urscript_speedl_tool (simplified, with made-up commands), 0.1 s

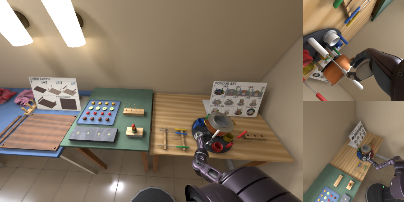R 351 657 294, 90 7 44, -44 16 88, 18, tips 12 24 104, 18 54 105, 3 55 105, -10 55 102, -23 57 92. Base. Head -17 47. Camera 821, 0 73 68, 100 0 0

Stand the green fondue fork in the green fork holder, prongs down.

speedl(in_tool([0.041, 0.035, -0.071, 0.17, 0.68, 0.12]), a=5)
rq_move(197)
set_thumb([0.000, 0.000, 0.000])
set_index([0.000, 0.000, 0.000])
set_middle([0.000, 0.000, 0.000])
set_ring([0.000, 0.000, 0.000])
set_little([0.000, 0.000, 0.000])
set_base([0.000, 0.000, 0.00])
set_head([0.00, 0.00])
